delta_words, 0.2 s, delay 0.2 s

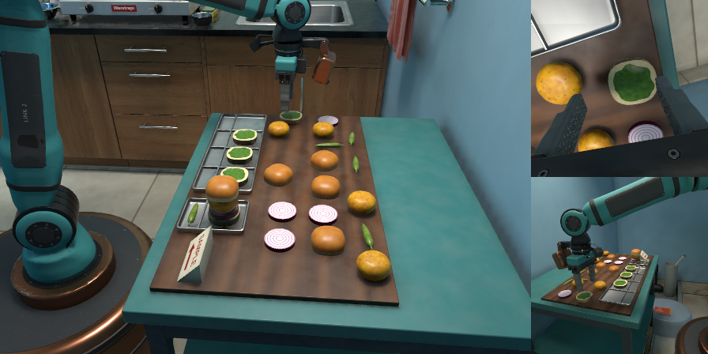R 49 443 1034, 0 100 0, 17 0 99, 71. Base. Camera 518, -1 55 84, 100 1 0

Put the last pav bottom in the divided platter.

R right 13 down 10 away 14 tipright 1 B500500500
